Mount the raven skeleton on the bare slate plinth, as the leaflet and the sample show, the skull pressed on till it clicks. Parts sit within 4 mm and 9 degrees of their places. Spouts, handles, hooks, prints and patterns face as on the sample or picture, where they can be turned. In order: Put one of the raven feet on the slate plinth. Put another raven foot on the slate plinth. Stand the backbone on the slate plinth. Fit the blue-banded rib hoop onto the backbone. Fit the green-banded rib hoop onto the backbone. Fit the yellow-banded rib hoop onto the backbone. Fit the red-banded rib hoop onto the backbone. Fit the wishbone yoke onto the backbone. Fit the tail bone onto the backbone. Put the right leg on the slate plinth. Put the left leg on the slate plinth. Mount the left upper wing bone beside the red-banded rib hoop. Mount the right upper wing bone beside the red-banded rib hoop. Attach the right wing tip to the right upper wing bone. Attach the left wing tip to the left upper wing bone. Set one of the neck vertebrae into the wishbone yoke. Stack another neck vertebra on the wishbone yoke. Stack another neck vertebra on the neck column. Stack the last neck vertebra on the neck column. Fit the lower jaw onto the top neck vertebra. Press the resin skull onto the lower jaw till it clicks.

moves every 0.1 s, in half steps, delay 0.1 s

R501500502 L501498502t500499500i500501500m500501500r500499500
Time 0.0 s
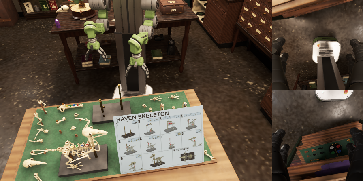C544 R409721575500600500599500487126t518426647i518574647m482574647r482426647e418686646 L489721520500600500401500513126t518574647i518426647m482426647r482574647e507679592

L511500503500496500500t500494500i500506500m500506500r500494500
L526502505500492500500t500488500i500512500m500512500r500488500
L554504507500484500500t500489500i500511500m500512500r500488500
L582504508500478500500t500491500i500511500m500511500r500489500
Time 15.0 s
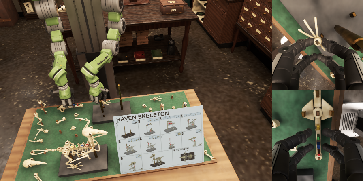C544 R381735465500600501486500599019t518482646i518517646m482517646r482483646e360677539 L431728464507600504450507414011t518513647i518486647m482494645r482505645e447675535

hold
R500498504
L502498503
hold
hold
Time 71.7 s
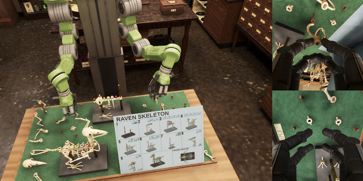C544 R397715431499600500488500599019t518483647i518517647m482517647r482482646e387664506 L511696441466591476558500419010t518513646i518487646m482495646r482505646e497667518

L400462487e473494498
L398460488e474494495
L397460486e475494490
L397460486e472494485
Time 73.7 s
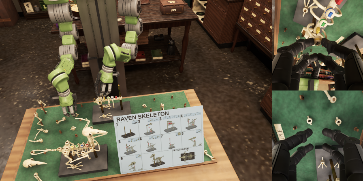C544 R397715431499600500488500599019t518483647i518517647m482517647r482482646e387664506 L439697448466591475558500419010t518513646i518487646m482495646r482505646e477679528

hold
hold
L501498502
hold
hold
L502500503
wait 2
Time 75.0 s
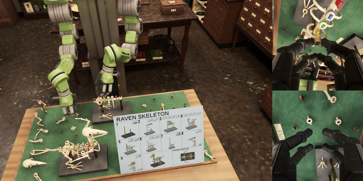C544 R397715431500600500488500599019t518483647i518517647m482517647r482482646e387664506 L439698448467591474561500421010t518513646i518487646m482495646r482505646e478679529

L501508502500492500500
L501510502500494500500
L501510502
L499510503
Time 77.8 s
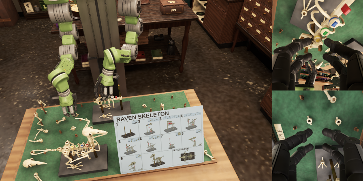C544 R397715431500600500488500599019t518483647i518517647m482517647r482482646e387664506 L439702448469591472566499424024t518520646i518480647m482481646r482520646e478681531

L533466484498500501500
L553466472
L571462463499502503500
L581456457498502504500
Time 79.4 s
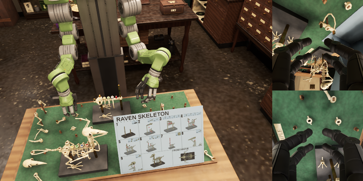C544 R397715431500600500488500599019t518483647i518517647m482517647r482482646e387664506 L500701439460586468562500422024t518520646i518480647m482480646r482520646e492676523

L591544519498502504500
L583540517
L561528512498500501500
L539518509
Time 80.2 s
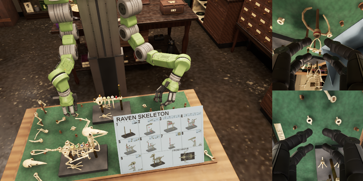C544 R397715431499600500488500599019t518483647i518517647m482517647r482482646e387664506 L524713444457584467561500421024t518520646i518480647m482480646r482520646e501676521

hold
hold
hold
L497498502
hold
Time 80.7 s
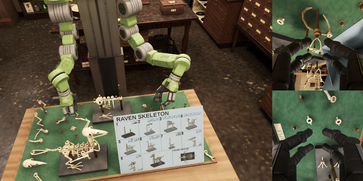C544 R397715431499600500488500599019t518483647i518517647m482517647r482482646e387664506 L524712443457584467561500421024t518520646i518480647m482480646r482520646e501676521

hold
hold
L499508503
L499518503
L499522503
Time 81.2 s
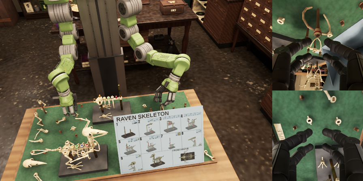C544 R397715431499600500488500599019t518483647i518517647m482517647r482482646e387664506 L524713444457584467561500421024t518520646i518480647m482480646r482520646e501677521

L499520503
L499512503
L498504501
hold
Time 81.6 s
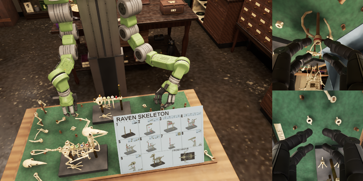C544 R397715431499600500488500599019t518483647i518517647m482517647r482482646e387664506 L524717444457584467561500421024t518520646i518480647m482480646r482520646e501678522

Lt500498500i500504499m500502500r500498500
Lt500496500i500506499m500504500r500495500
Lm500504500
Lt500496500i500504500m500504500r500495500
Lt500496500i500499500m500504500r500495500
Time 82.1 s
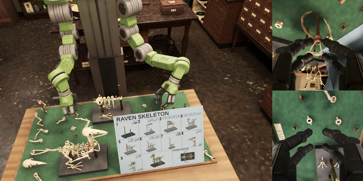C544 R397715431499600500488500599019t518483647i518517647m482517647r482482646e387664506 L524717443457584467561500421016t518517646i518484646m482483646r482516647e501678522

Li500499500m500504500r500495500
Lt500501500m500504500r500495500
Lm500504500r500495500
Lm500504500r500495500
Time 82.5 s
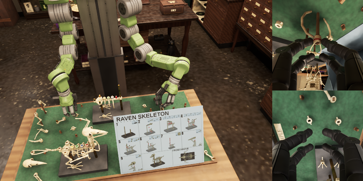C544 R397715431499600500488500599019t518483647i518517647m482517647r482482646e387664506 L524717443457584467561500421015t518514646i518483647m482487646r482511647e501678522

Lm500504500r500495500
Lm500505500r500496500
Lm500505500
Lt500499500i500501500m500501500r500498499
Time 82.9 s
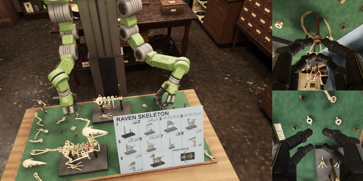C544 R397715431499600500488500599019t518483647i518517647m482517647r482482646e387664506 L524717444457584467561500421016t518516646i518483646m482492647r482506647e501678522

Lt500492497i500512495m500511494r500487493
Lt500498500i500502500m500504499r500498499
Lt500499500i500502500m500504499r500496499
Lt500492497i500513495m500514493r500486493
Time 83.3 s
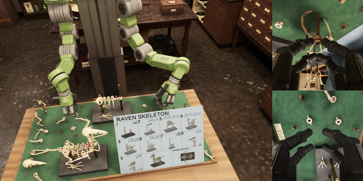C544 R397715431499600500488500599019t518483647i518517647m482517647r482482646e387664506 L524717443457584467561500421014t518515646i518485646m482493647r482506647e501678522

Lt500484493i500524489m500525486r500475486
Lt500481490i500528485m500529482r500471481
L499492503t500482491i500527486m500528483r500472482
L501484502t500482491m500528483r500472482
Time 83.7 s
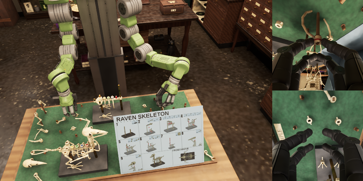C544 R397715431499600500488500599019t518483647i518517647m482517647r482482646e387664506 L524717444457584467561500421010t518513645i518487646m482494646r482504646e501678522

L501474502
L501470502
L499468503
L496470500
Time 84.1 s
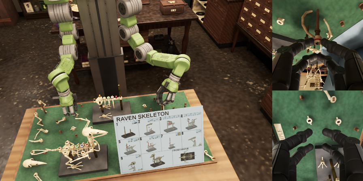C544 R397715431499600500488500599019t518483647i518517647m482517647r482482646e387664506 L524712444457584467561500421010t518513645i518487646m482494646r482504646e501677521

L483472499
L465474496
L439468493
L418460489
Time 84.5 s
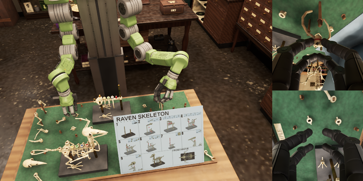C544 R397715431499600500488500599019t518483647i518517647m482517647r482482646e387664506 L520707443457584467561500421010t518513645i518487646m482494646r482504646e500675521

L406454488
L403454487
L400452487
L403454487
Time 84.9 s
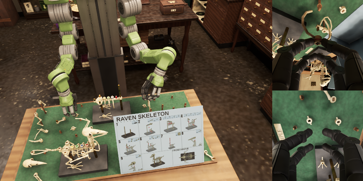C544 R397715431499600500488500599019t518483647i518517647m482517647r482482646e387664506 L501698440458584467561500421010t518513645i518487646m482494646r482504646e494676522

L403452487
L403452487
L403452487499500503500
L404454486
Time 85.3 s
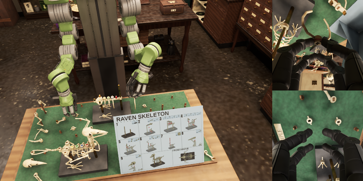C544 R397715431499600500488500599019t518483647i518517647m482517647r482482646e387664506 L481689436458584467561500421010t518513645i518487646m482494646r482504646e489675521

L410456492
L421462502
L440474528
L456486555
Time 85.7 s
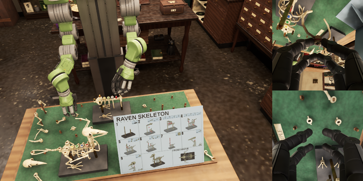C544 R397715431499600500488500599019t518483647i518517647m482517647r482482646e387664506 L463681435457584467561500421010t518513645i518487646m482494646r482504646e485674518

L468492574
L476500576
L484520557
L491542531
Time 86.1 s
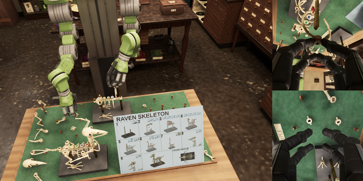C544 R397715431500600500488500599019t518483647i518517647m482517647r482482646e387664506 L457680449457584466562500421010t518513645i518487646m482494646r482504646e482676528

L496566509
L499578503
L501568502
L500544504
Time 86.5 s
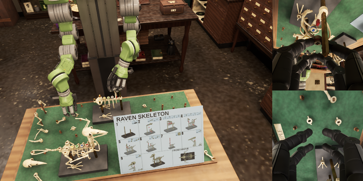C544 R397715430499600500488500599019t518483647i518517647m482517647r482482646e387664506 L456693451457584467561500421010t518513645i518487646m482494646r482504646e482682536

L500520504
hold
hold
hold
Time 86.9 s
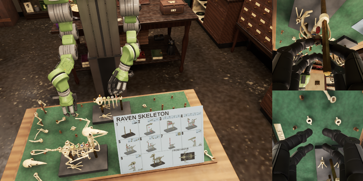C544 R397715431499600500488500599019t518483647i518517647m482517647r482482646e387664506 L456697451457584467561500421010t518513645i518487646m482494646r482504646e482684538

L500500500
hold
L499502503500498500500
L499504503500494500500
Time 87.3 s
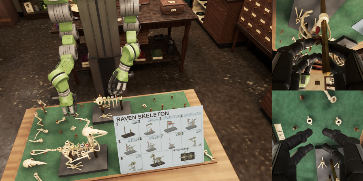C544 R397715431499600500488500599019t518483647i518517647m482517647r482482646e387664506 L456698451457584467561500421010t518513645i518487646m482494646r482504646e482684538

L499508503502492499500
L498510501502492499500
L498510501502494499500
L499510503
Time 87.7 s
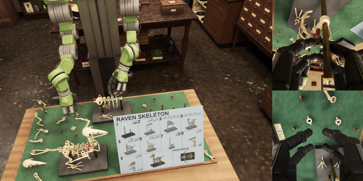C544 R397715431499600500488500599019t518483647i518517647m482517647r482482646e387664506 L456700451459584465565501424010t518513645i518487646m482494646r482504646e482684539

L501510502
L501512502
L501512502
L499512503
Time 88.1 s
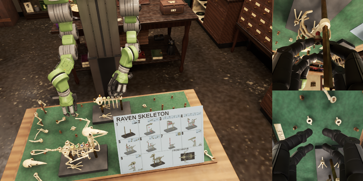C544 R397715431499600500488500599019t518483647i518517647m482517647r482482646e387664506 L456702450459585465566501425010t518513645i518487646m482494646r482504646e482685540

L499510503
L499510503
L501510502
L501506502
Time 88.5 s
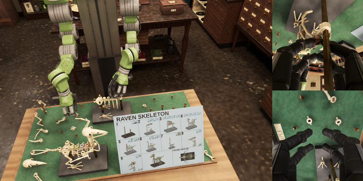C544 R397715431499600500488500599019t518483647i518517647m482517647r482482646e387664506 L456704451459585465566501425010t518513645i518487646m482494646r482504646e481686541

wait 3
Lt500483492i500526487m500527484r500473484
Lt500492497i500513495m500514494r500486494
Lt500501500i500500501m500501500r500499500
Li500499500m500499500r500501500
Lt500501499i500498499m500499499r500501499
Lt500501500i500498499m500498499r500501499
Lt500503500i500497500m500497500r500503500
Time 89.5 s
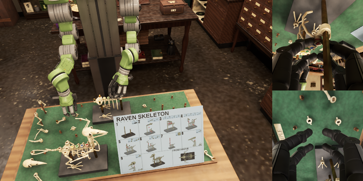C544 R397715431499600500488500599019t518483647i518517647m482517647r482482646e387664506 L456705451459585465566501425015t518515645i518484646m482492646r482506647e481686542

Lt500507501i500494501m500490500r500511500
Lm500490500r500513500
Lt500503500i500498500m500492500
Lt500499500
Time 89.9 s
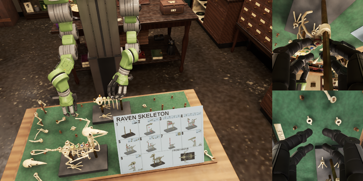C544 R397715431499600500488500599019t518483647i518517647m482517647r482482646e387664506 L456705450459585465566501425026t518521646i518479646m482483646r482516646e481686542

L499490503i500501500m500498500
L499476503
L500466500
L501464494t500501500i500499500m500498500r500501500
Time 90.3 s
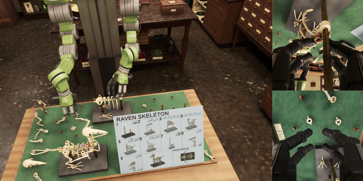C544 R397715431499600500488500599019t518483647i518517647m482517647r482482646e387664506 L456702451459585465566501425024t518520646i518480646m482480646r482520646e481685541

L503464479499506498500t500507500i500493500m500493500r500507500
L505462459501512497500t500512500i500488500m500487500r500512500
L509454438501518494500t500516500i500484500m500484500r500517500
L514446423501522494500t500517500i500482500m500482500r500518500
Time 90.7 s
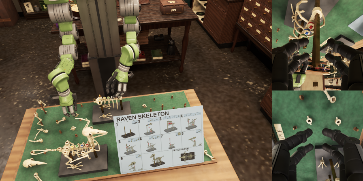C544 R397715431499600500488500599019t518483647i518517647m482517647r482482646e387664506 L457695445459585468562500421041t518529646i518472646m482472646r482528647e482683533

L515450425501524494500t500513500i500486500m500486500r500514500
L516462438501520497500
L525488461501518497500
L540514478501518497500
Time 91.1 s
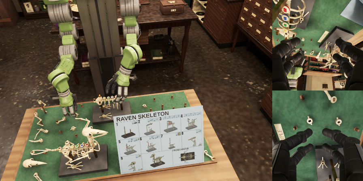C544 R397715430499600500488500599019t518483647i518517647m482517647r482482646e387664506 L461686430457587476547500412072t518544646i518456647m482456647r482544647e484672511

L560542487501520497500
L574558490501524497500
L581568487499526498500
L583570486499526498500
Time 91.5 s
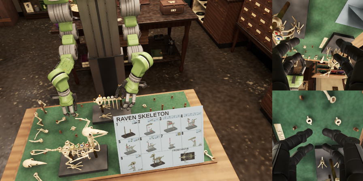C544 R397715431500600500488500599019t518483647i518517647m482517647r482482646e387664506 L473695427455588484534500406072t518544646i518456646m482456646r482544647e487671508

L581566487501526497500
L574558490501524497500
L554554492499518498500
L534552498499510498500
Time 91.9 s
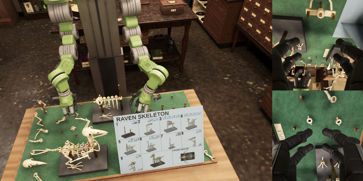C544 R397715431499600500488500599019t518483647i518517647m482517647r482482646e387664506 L489710424453588493516500401072t518544646i518456646m482456646r482544647e495669501

L514546500499504498500
L504540502499502498500
L499526503
hold
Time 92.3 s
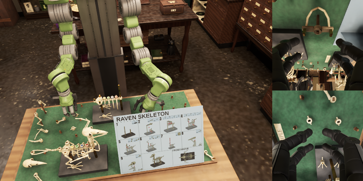C544 R397715431499600500488500599019t518483647i518517647m482517647r482482646e387664506 L492718424453588494513500401072t518544646i518456646m482456646r482544647e496671501

L500500500
hold
hold
R498500501500504500500t500497500i500503500m500503500r500498500 L499504503
R492500498500508500500 L499514503499498498500
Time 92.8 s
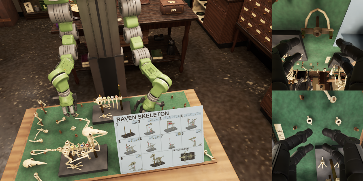C544 R397715431499600500488500599019t518483647i518517647m482517647r482482646e387664506 L492719424453588494513500401072t518544646i518456646m482456646r482544647e496672501

R484500493499518503500r500498500 L499522503
R479500489499526506500 L497524502t500499500i500501500m500501500r500499500
R475502487499534506500 L498516501t500495500i500505500m500505500r500495500
R472502485498538504500
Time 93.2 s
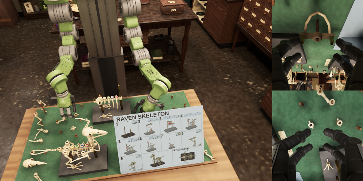C544 R394715429497600500502500600024t518480647i518520647m482520647r482480647e387665505 L492723424454589493514500401072t518544646i518456646m482456646r482544647e496673502

R469502484496540505500 Lt500495500i500505500m500505500r500495500
R469502484497538507500 L499498503t500495500i500500501m500505500r500495500
R470502486497538507500 Lt500495500i500499500m500505500r500495500
R472502485496538505500 Lt500501500m500505500r500495500
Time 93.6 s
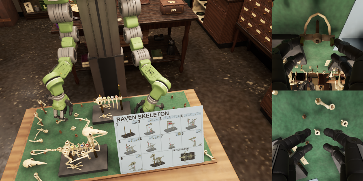C544 R387716425493600500533503594024t518480647i518520647m482520647r482480647e386666501 L492724424454589493514499401064t518538647i518458647m482463647r482537647e496673502

R471502483494540506500 Lt500501500m500505500r500495500
R471500483494540506500 Lm500505500r500495500
R469500484494540506500 Lm500505500r500495500
R470502486496538505500 Lm500505500r500495500
